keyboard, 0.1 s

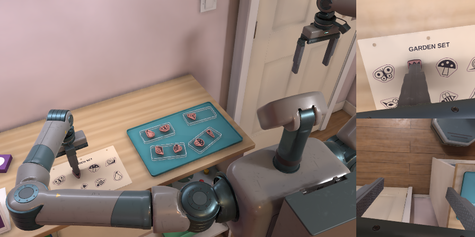R 498 756 1103, 0 100 0, -93 0 -36, 128. L -393 1051 845, 0 100 0, 88 0 48, 0. Base. Camera 1073, 0 68 73, 100 0 0

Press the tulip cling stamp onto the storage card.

R> s1 L> f2 s1
